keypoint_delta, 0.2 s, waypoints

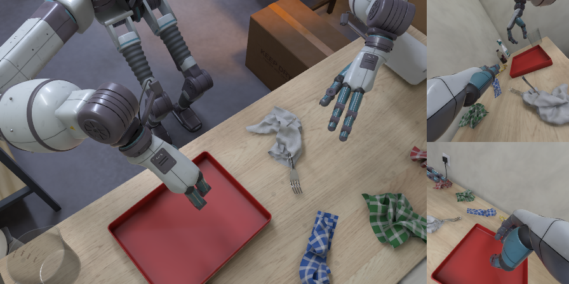R -57 745 326, 12 98 12, 71 0 -70, 40, tips 21 28 153, 30 88 154, 6 88 154. L 333 794 553, -11 96 -27, 39 29 87, 35, tips 72 -128 91, 37 -177 119, 6 -190 126. Base. Camera 1790, 0 87 50, 100 0 0

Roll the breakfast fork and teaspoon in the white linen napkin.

R500500500497500503503500496t500500500m500500500 L478508499489500495479495502t500499500i500500500 B500500500
